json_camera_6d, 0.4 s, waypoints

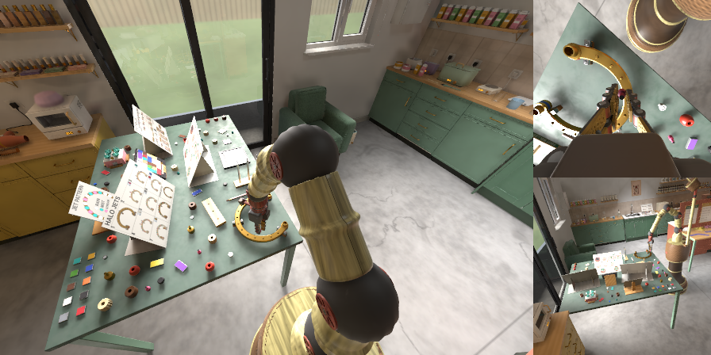R -34 242 921, 0 69 72, -43 65 -63, 14. Base. Camera 950, 0 -70 -72
{"arm": {"position": [-0.034, 0.242, 0.921], "rotation": [0.905, 0.308, -0.294, -0.426, 0.652, -0.627], "gripper": 0.014}, "base": [0.000, 0.000, 0.000]}

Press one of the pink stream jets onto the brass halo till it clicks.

{"arm": {"position": [-0.033, 0.251, 0.929], "rotation": [0.905, 0.309, -0.292, -0.425, 0.654, -0.626], "gripper": 0.000}, "base": [0.000, 0.000, 0.000]}
